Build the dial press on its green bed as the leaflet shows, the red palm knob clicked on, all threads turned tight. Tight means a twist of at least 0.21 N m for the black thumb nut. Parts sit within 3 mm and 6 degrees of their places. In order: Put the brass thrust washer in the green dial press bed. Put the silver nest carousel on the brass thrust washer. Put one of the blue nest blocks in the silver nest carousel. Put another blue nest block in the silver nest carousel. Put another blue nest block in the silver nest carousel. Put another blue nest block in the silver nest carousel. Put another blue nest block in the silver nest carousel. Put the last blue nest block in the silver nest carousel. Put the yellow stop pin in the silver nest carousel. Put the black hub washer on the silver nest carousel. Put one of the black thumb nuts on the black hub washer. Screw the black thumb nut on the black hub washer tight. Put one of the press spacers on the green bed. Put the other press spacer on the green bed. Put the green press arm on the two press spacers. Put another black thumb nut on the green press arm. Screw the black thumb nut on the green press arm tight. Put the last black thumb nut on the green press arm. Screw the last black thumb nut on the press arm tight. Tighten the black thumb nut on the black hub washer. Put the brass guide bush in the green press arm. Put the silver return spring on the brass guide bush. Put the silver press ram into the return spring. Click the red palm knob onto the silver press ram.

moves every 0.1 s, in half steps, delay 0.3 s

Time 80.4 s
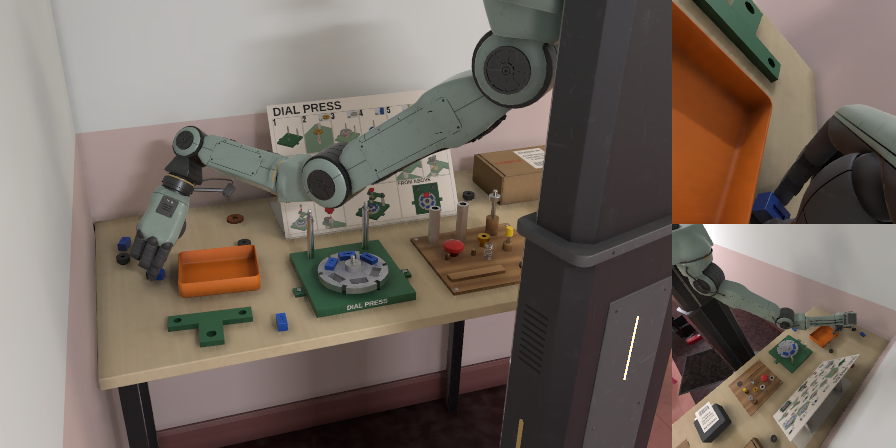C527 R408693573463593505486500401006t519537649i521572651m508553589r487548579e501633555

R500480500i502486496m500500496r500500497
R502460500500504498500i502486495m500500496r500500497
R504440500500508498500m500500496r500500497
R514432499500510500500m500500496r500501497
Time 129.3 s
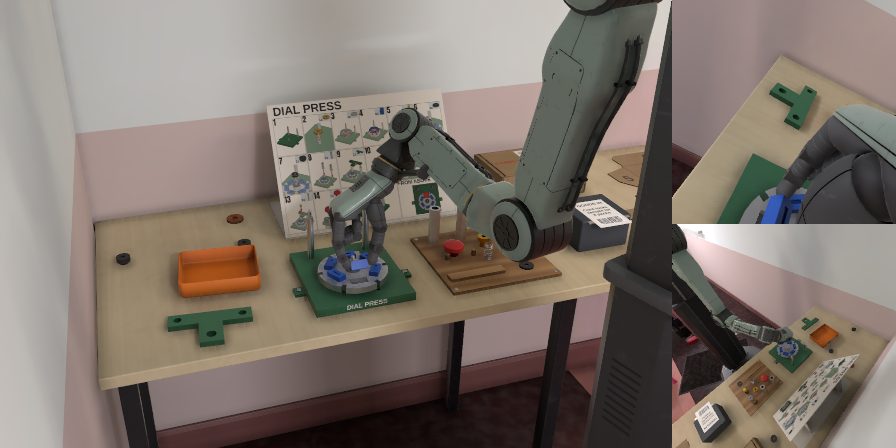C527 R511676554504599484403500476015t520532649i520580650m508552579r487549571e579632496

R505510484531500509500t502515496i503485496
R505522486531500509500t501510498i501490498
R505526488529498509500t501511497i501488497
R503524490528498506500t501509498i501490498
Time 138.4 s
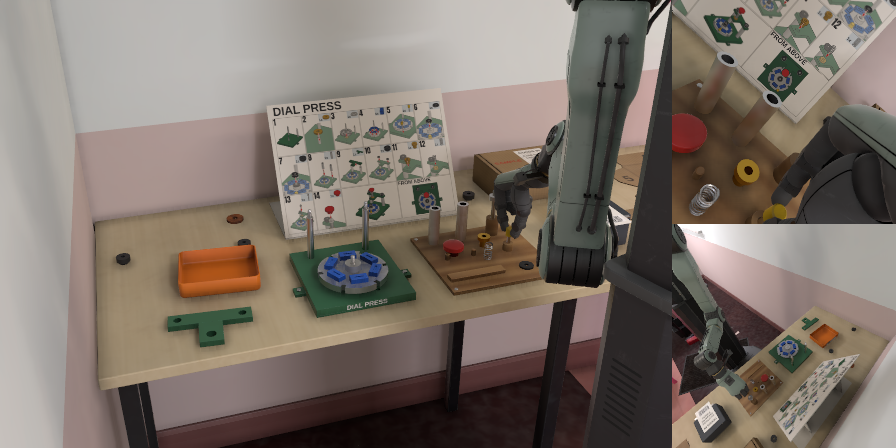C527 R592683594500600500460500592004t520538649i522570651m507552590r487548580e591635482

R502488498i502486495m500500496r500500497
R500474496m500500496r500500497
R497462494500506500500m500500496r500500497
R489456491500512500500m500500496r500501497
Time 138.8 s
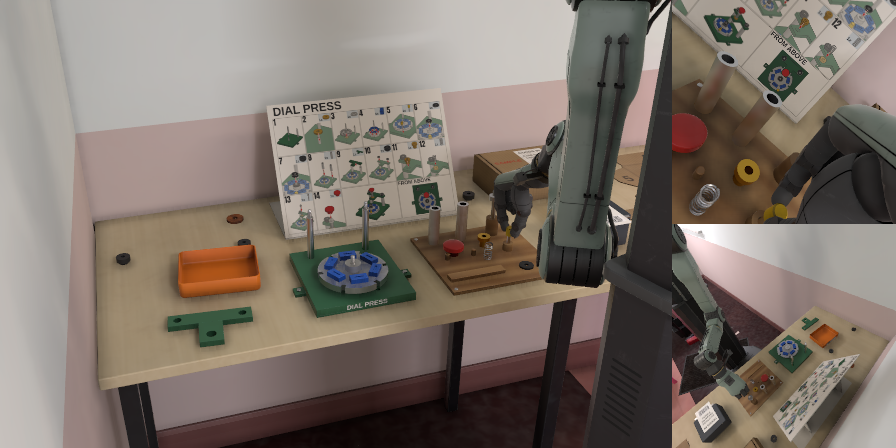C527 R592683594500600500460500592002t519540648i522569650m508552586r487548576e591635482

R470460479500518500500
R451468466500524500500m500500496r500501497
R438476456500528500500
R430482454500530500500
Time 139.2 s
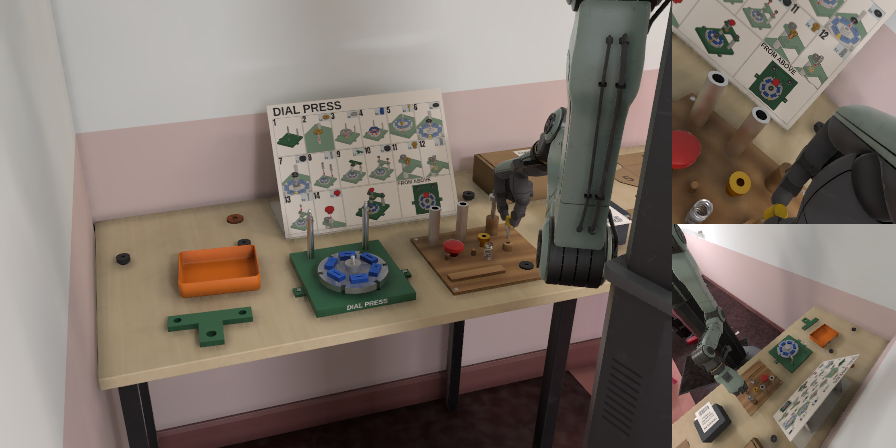C527 R591674594500600500464500593002t519540648i522569650m508553581r487549572e590635481

R430486456500528502500m500501498r500501498
R433490458500526502500
R435494460500526502500
R433496460500528502500
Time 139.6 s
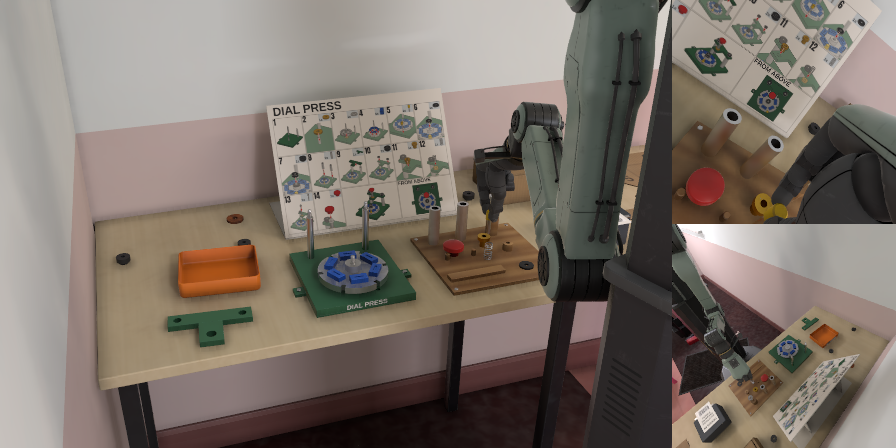C527 R577668585501600500485500599002t519540648i522569650m508553577r487550569e589634470

R433496458500528502500
R434498456500526502500
R433500458498526502500
R431500458498526502500
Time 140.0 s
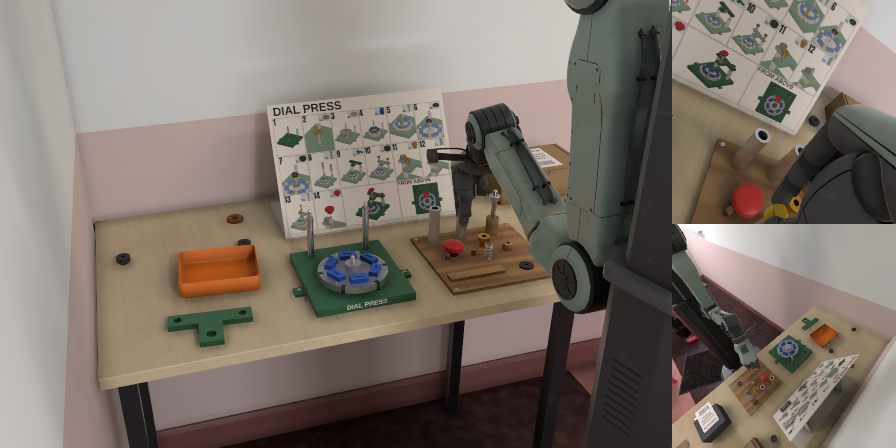C527 R562666577501600500506500600002t519540648i522569650m508554575r487551568e594634464

R428502455498528500500
R424502455498530500500
R424506455498530502500
R428508455498528502500
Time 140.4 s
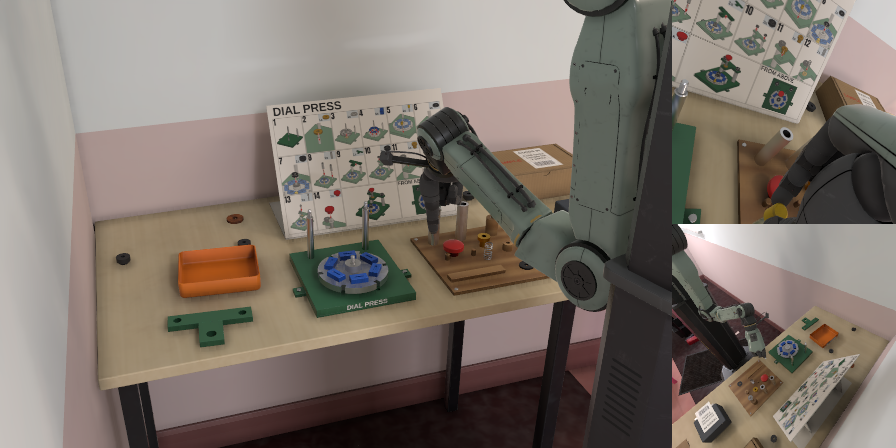C527 R547665568500600501527499596002t519540648i522569650m508554575r487551568e596634468

R437510460498524502500
R447510467496520502500t503514496r499501500
R462512475496516500500
R477514484498510500500
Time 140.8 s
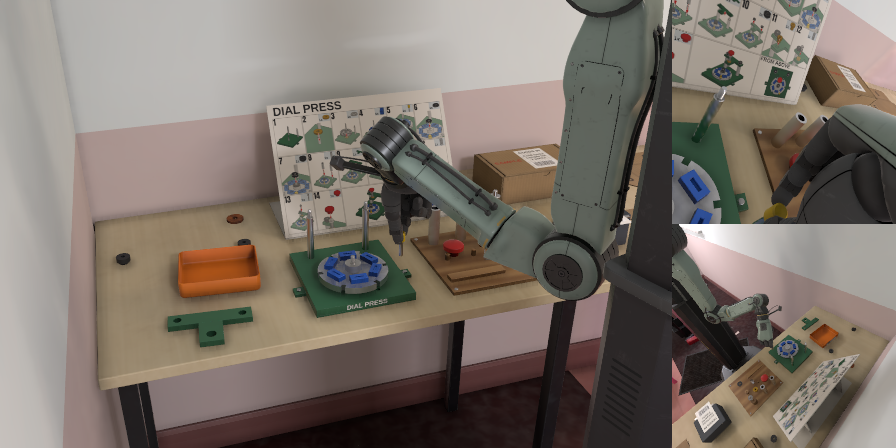C527 R530666559500600501548499588002t519540648i522569650m508554575r487551568e588635477

R491512491498504502500
R498506496498502502500
hold
hold
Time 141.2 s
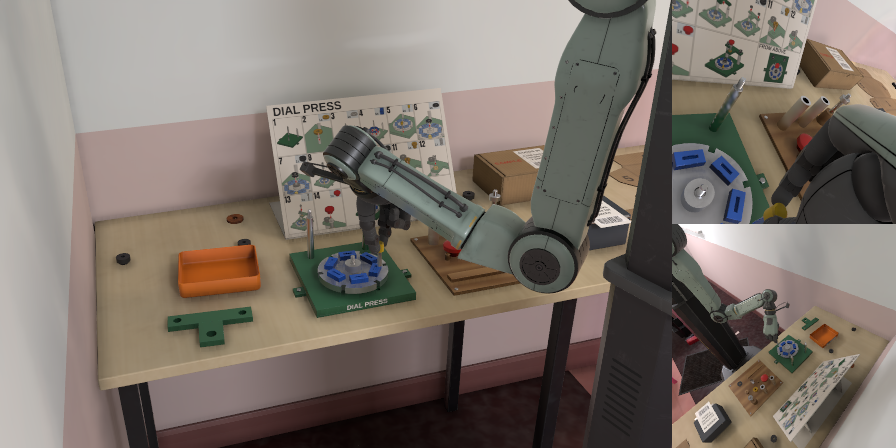C527 R521668553501600501559499581003t520540648i522569650m508554575r486552567e581634481

R502516498498500502500
R502530496496500504500
R502532496
R502524496
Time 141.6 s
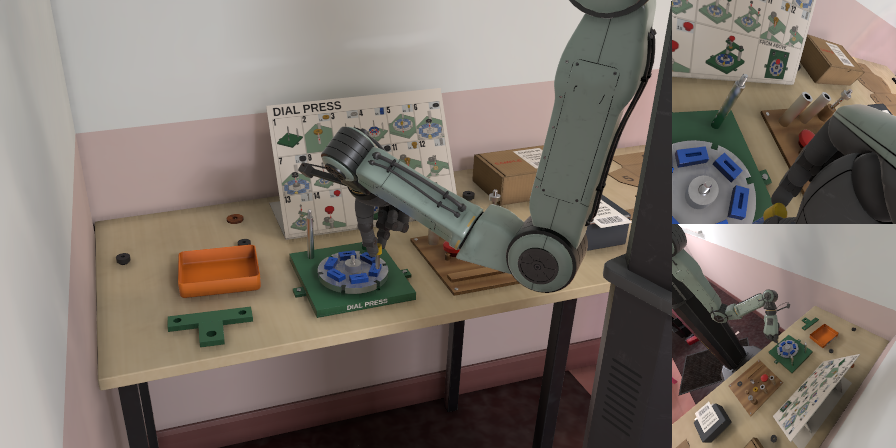C527 R520669553500600500559500580003t520540648i522569650m508554575r486552568e581634481

R500518496
R498512498
R500508498
R502506496
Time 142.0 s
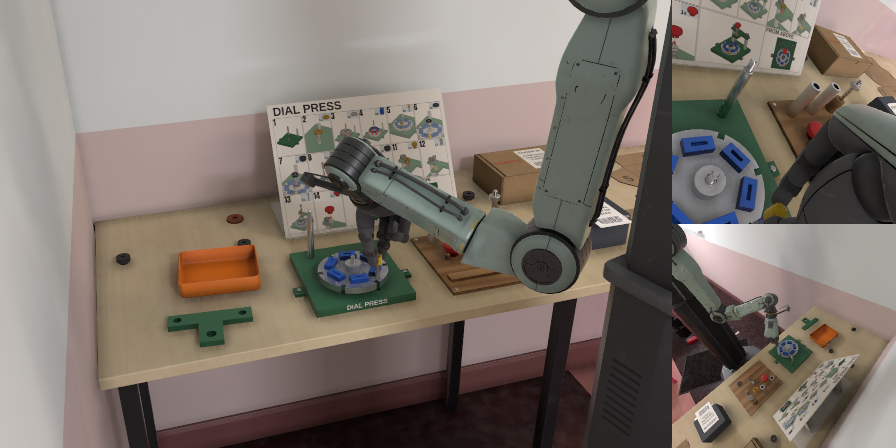C527 R521675553499600498560503580003t520540648i522569650m508554575r486552568e582634481

R502504496
hold
R500502498
Rt504515496i502487496
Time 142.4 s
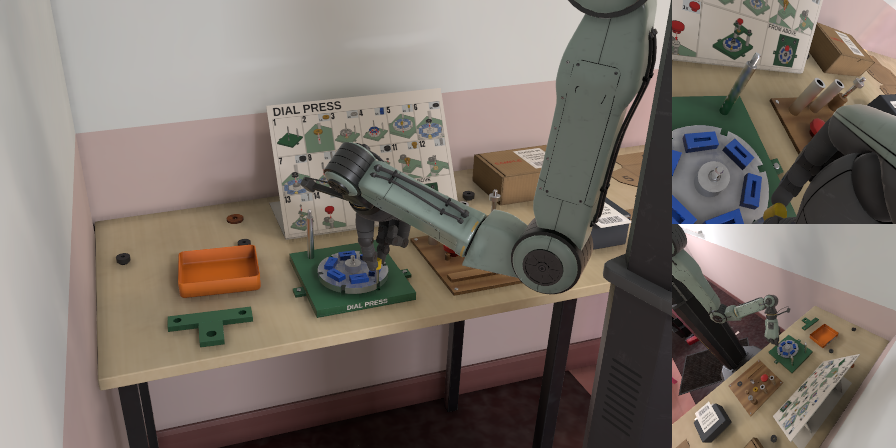C527 R520677553498600498559503580003t520540648i522569650m508554575r486552568e582634481

hold
R502506498
R502510498
R502512498
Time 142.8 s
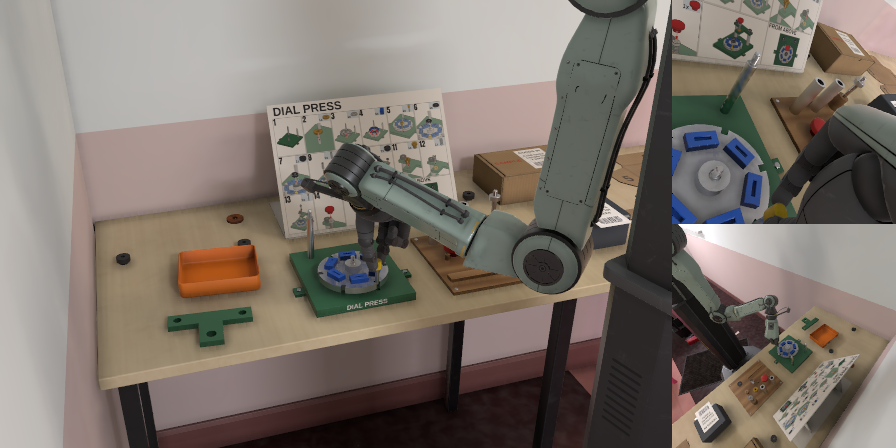C527 R520677553498600498559503580002t520540648i522569650m508554575r486552568e582634481

R504510500t501513496i502485495
R504510500
R504512500
R502514498
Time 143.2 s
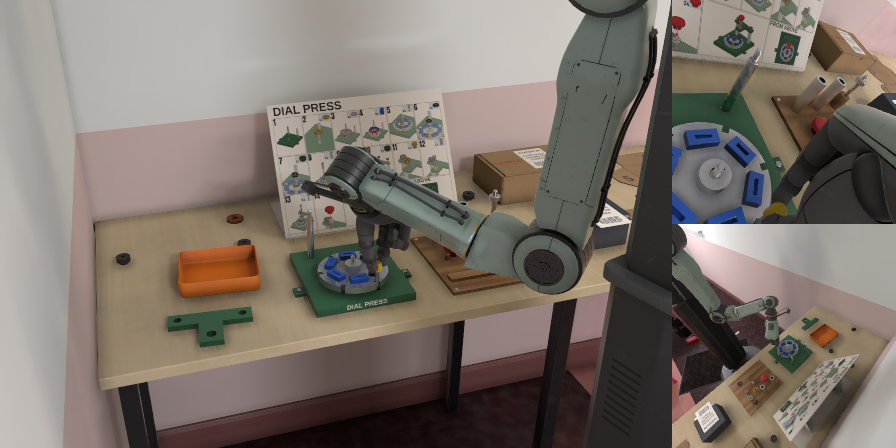C527 R521678553498600498559503580002t521541648i522570650m508554575r486552568e583634480

R502512498
R500512498
R500514498
R502512496
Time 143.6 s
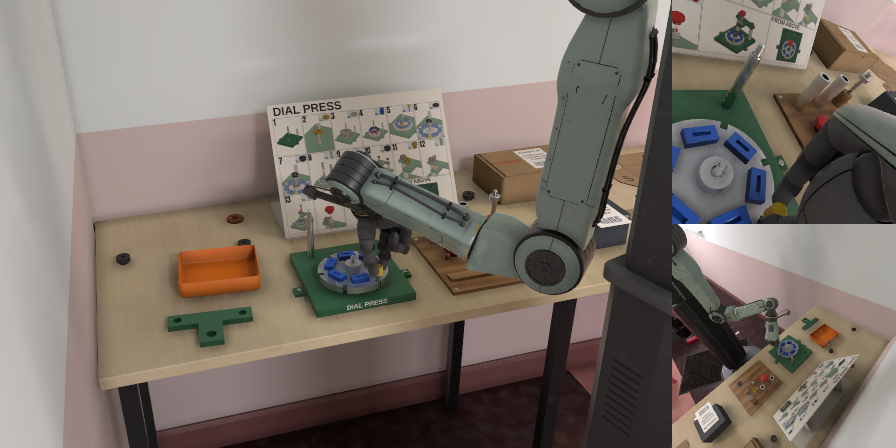C527 R521681553498600498559503580002t521541648i521570650m508554575r486552568e583634480

R502510496
hold
hold
hold
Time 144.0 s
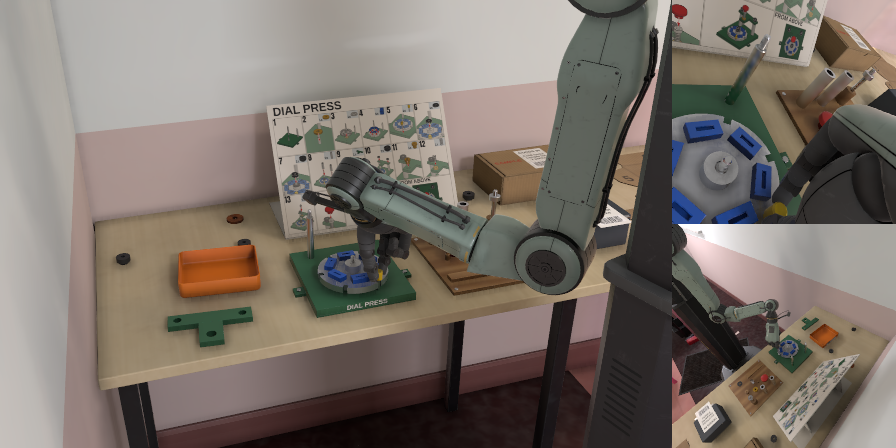C527 R521683553498600498559503580002t521541648i521570650m508554575r486552568e583634480

hold
Rt501510497i502488496
Rt500503499i500496499
Rt500499500i500501500
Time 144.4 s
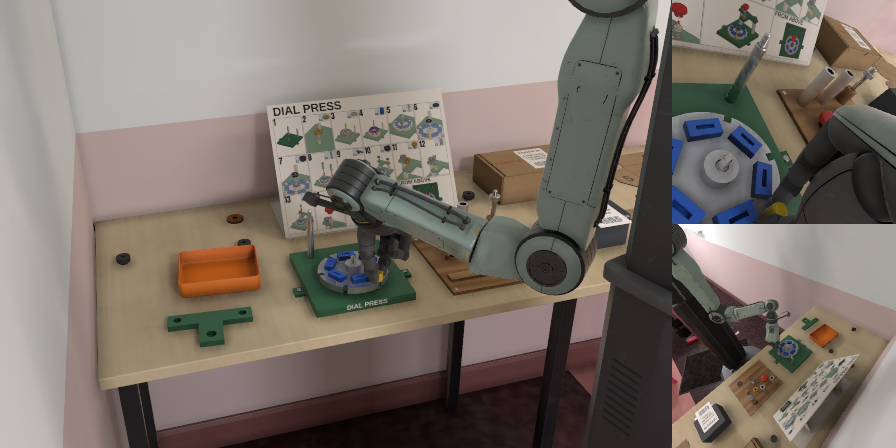C527 R521684553498600498559503580002t521541648i521570650m508554575r486552568e583634480

hold
Ri500501500
Rt500499500i500501500
Rt500497500i499503500
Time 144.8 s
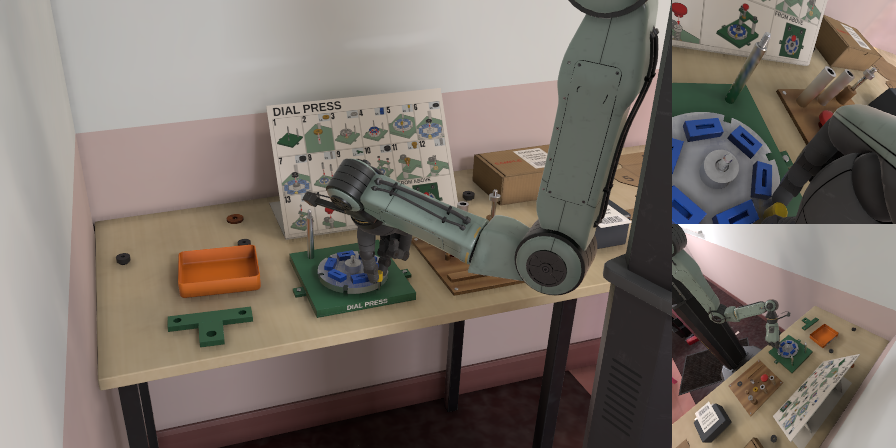C527 R521684553498600498559503580004t520540648i521571651m508554575r486552568e583634480

Rt500496500i499504500
Rt500497500m500500501r500499501
Rt500499500m500499506r500498506
R500500498t499501500m500497507
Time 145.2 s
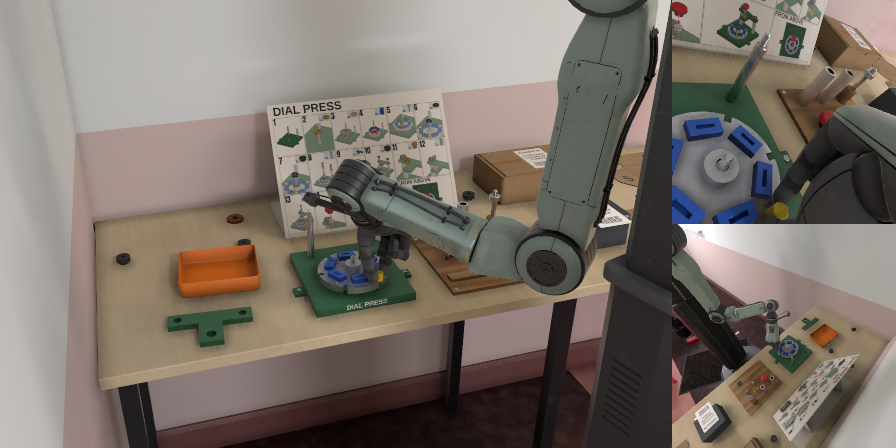C527 R521684553498600498559503580007t520537648i521574651m508554575r486552568e584634480

R500490498m500499508r501499507
R502478498m500500504r501499506
R502478498m500500503r500499505
R500484496m499500503r500499503
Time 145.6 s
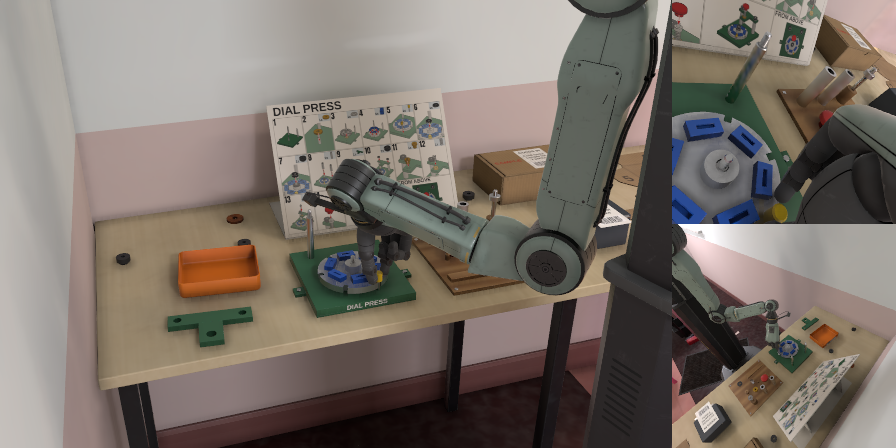C527 R521684553498600498559503580009t520536648i520577651m508551581r486550573e583634480

R500492496r500500502
Rm500500503
Rm500500503
Rm500501502
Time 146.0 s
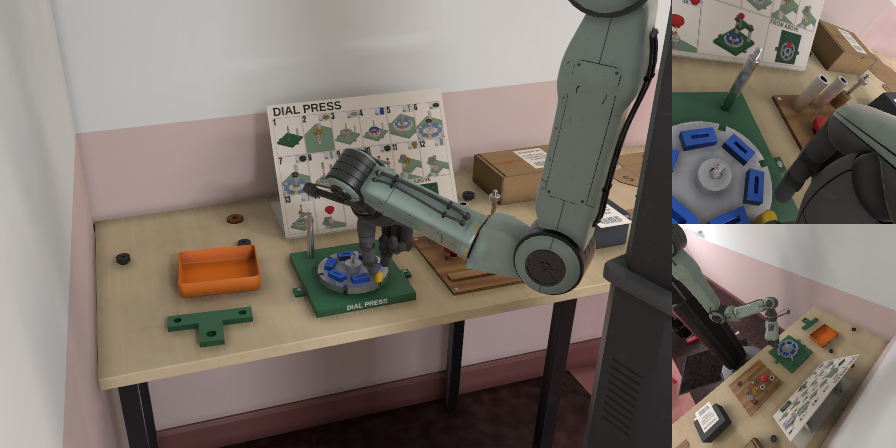C527 R521679553498600498559503580008t519536648i520577651m508551586r486548579e583634480

Rt500499500
Rt500494502i500507501
Rt500480503i499523502
Rt500464502i499538500m500500501
Rt500460498i499538497
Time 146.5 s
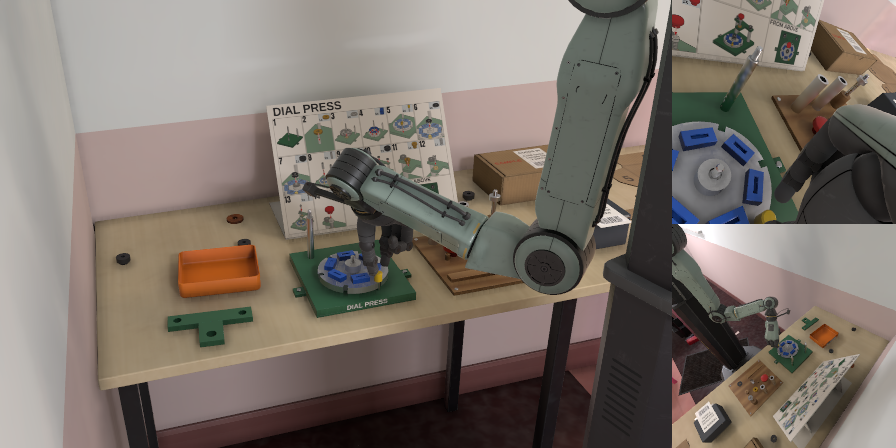C527 R521679553498600498559503580009t519536648i520577651m508552589r487549580e583634480

Rt500470496i500526496
hold
hold
hold
